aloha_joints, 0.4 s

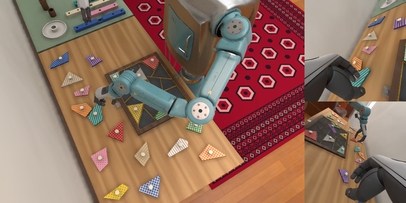R joints 66 78 -55 105 110 -67 -44, 448 -339 182, 0 0 -100, 42 91 0, 25, tips 15 27 124, 21 67 125, 4 66 125. L joints 69 34 -69 98 51 -63 28, 555 94 88, 0 -1 -100, -83 55 0, 25, tips 15 -26 125, 21 -67 126, 4 -67 126. Torso joints 286. Base. Camera 614 622 986, -22 -42 -88, -87 49 -1
[1.202, 0.594, -1.205, 1.707, 0.886, -1.093, 0.481, 0.26, 0.015, -0.026, 0.125, 0.021, -0.067, 0.126, 0.004, -0.067, 0.126, 1.158, 1.361, -0.958, 1.833, 1.915, -1.174, -0.770, 0.26, 0.015, 0.027, 0.124, 0.021, 0.067, 0.125, 0.004, 0.066, 0.125, 0.286, 0.000, 0.000, 0.000]

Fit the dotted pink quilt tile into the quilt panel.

[1.196, 0.645, -1.114, 1.529, 0.740, -1.168, 0.738, 0.26, 0.015, -0.026, 0.125, 0.021, -0.067, 0.126, 0.004, -0.066, 0.126, 1.158, 1.360, -0.958, 1.833, 1.915, -1.175, -0.770, 0.26, 0.015, 0.027, 0.124, 0.021, 0.067, 0.125, 0.004, 0.067, 0.125, 0.286, 0.000, 0.000, 0.000]
